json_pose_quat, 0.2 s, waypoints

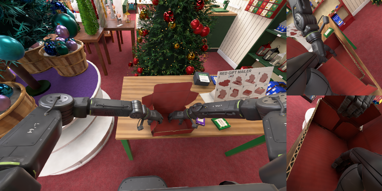R 465 -235 14, 0 1 -100, 37 93 1, 52, tips 12 5 104, 18 69 105, 4 70 105, -11 73 102, -23 74 92. L 425 -87 94, 6 -5 -100, -12 99 -6, 46, tips 13 -9 105, 17 -67 105, 4 -68 105, -10 -67 102, -24 -70 92. Base. Head -3 49. Camera 127 -3 689, 66 -3 -75, -5 -100 0
{"right": {"position": [0.465, -0.235, 0.014], "rotation": [0.001, 0.189, 0.982, 0.004], "gripper": 0.052, "thumb": [0.012, 0.005, 0.104], "index": [0.018, 0.069, 0.105], "middle": [0.004, 0.070, 0.105], "ring": [-0.011, 0.073, 0.102], "little": [-0.023, 0.074, 0.092]}, "left": {"position": [0.425, -0.087, 0.094], "rotation": [0.029, -0.063, 0.997, -0.028], "gripper": 0.046, "thumb": [0.013, -0.009, 0.105], "index": [0.017, -0.067, 0.105], "middle": [0.004, -0.068, 0.105], "ring": [-0.010, -0.067, 0.102], "little": [-0.024, -0.070, 0.092]}, "base": [0.000, 0.000, 0.000], "head": [-0.048, 0.850]}

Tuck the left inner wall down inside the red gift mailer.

{"right": {"position": [0.463, -0.235, 0.003], "rotation": [0.001, 0.188, 0.982, 0.007], "gripper": 0.051, "thumb": [0.012, 0.008, 0.105], "index": [0.018, 0.071, 0.106], "ring": [-0.011, 0.072, 0.102], "little": [-0.023, 0.073, 0.092]}, "left": {"position": [0.429, -0.092, 0.097], "rotation": [0.030, -0.064, 0.997, -0.033], "gripper": 0.058, "thumb": [0.012, -0.001, 0.103], "index": [0.017, -0.072, 0.105], "middle": [0.004, -0.071, 0.105], "ring": [-0.010, -0.072, 0.102], "little": [-0.023, -0.073, 0.092]}}
